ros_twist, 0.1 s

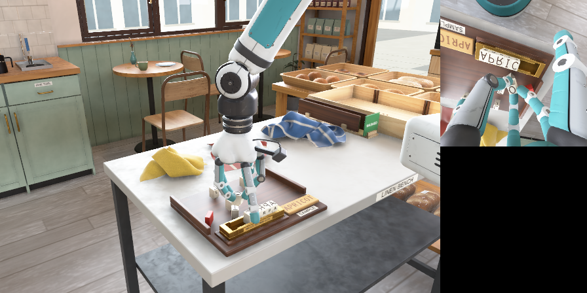R 411 384 87, 1 -1 -100, 36 93 0, 17, tips 0 -16 147, 99 -32 140, 8 12 146, -11 16 148, -99 -32 140. Base. Camera -239 643 489, 87 -30 -39, -33 -94 -2

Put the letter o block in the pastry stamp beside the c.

twist: {linear: {x: -0.089, y: 0.024, z: -0.012}, angular: {x: -0.01, y: -0.01, z: -1.26}}
gripper: {position: 0.002}
thumb: {thumb_x: 0.000, thumb_y: 0.000, thumb_z: 0.000}
index: {index_x: 0.000, index_y: 0.000, index_z: 0.000}
middle: {middle_x: 0.000, middle_y: 0.000, middle_z: 0.000}
ring: {ring_x: 0.000, ring_y: 0.000, ring_z: 0.000}
little: {little_x: 0.000, little_y: 0.000, little_z: 0.000}
cmd_vel: {linear: {x: 0.000, y: 0.000}, angular: {z: 0.00}}
